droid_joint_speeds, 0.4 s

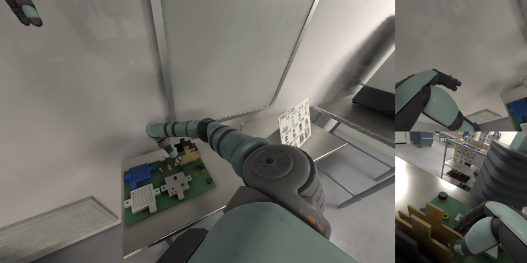R joints 58 38 -68 54 140 -141 -68, 430 -315 107, -7 -43 -90, -93 36 -10, 15, tips 12 25 105, 18 53 106, 3 53 105. L joints 140 24 -79 53 142 -119 100, 423 -76 688, 0 0 -100, -100 0 0, 81, tips 13 10 103, 18 -89 104, 3 -90 105. Torso joints 441. Base. Head -46 41. Camera 53 -62 691, 52 -54 -66, -72 -70 0

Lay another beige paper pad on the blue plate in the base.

[0.00, 0.00, 0.00, 0.00, 0.00, 0.00, 0.00, 0.95, 0.000, 0.016, 0.000, 0.000, -0.017, 0.000, 0.000, -0.012, 0.000, 0.00, 0.00, 0.00, 0.00, 0.00, 0.00, 0.00, 0.00, 0.000, 0.000, 0.000, 0.000, 0.000, 0.000, 0.000, 0.000, 0.000, 0.000, 0.000, 0.000, 0.000, 0.00, 0.00]
